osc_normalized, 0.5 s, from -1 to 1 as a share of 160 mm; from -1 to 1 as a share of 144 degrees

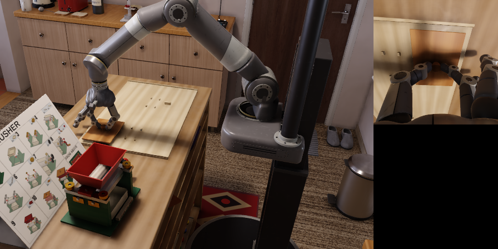R 662 53 47, 0 0 -100, 100 4 0, 16, tips 0 -20 175, 30 108 169, 0 19 177, -30 108 170. Base. Camera 37 1229 877, 19 -82 -53, -97 -25 4

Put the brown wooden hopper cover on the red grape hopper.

[0.000, 0.001, 0.111, 0.000, 0.000, 0.000, 0.98, 0.000, 0.000, 0.000, 0.000, -0.040, 0.026, 0.000, 0.000, 0.000, 0.000, -0.058, 0.028, 0.000, 0.000, 0.000]
